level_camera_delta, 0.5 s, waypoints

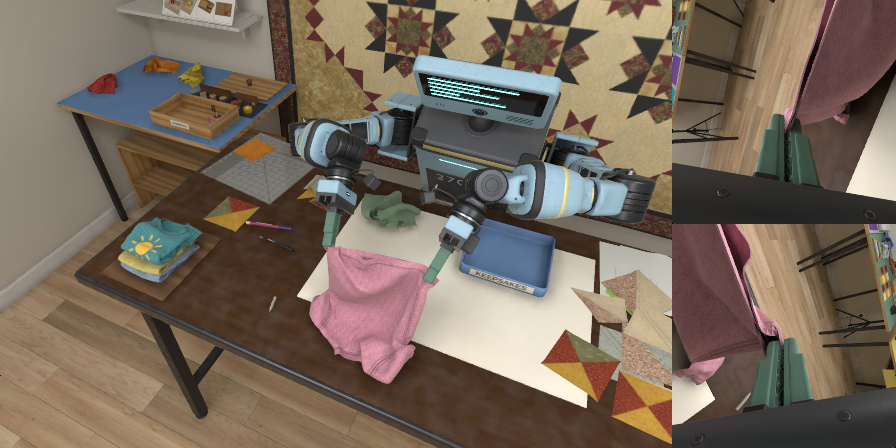R -22 659 663, -18 61 -77, -38 -76 -52, 3. L 178 663 566, -52 63 -57, 22 75 63, 3. Base. Camera 900, -1 68 74, 100 1 0

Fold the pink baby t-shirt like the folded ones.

R550526501504500499503 L549525501503501497497
